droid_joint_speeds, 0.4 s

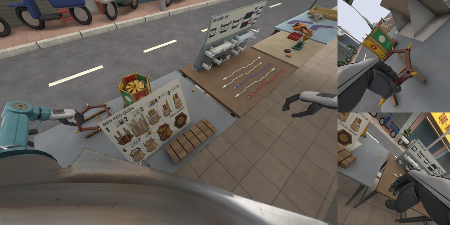R joints 78 71 -82 81 107 -48 -37, 520 -430 238, 3 -1 -100, 81 59 2, 21, tips 15 29 124, 24 65 125, 6 65 125. L joints -9 43 43 68 76 -85 -83, 271 600 78, 0 0 -100, -81 58 0, 8, tips 15 -35 124, 23 -58 125, 8 -58 126. Torso joints 403. Base. Head 15 56. Camera 108 19 648, 54 15 -83, 26 -97 0

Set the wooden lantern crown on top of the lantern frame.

[0.00, 0.00, 0.00, 0.00, 0.00, 0.00, 0.00, 0.77, 0.000, 0.000, 0.000, 0.000, 0.000, 0.000, 0.000, 0.000, 0.000, -0.01, 0.00, 0.02, 0.06, 0.00, -0.02, 0.07, 1.00, 0.000, 0.000, 0.000, 0.000, 0.000, 0.000, 0.000, 0.000, 0.000, 0.000, 0.000, 0.000, 0.000, 0.00, 0.00]
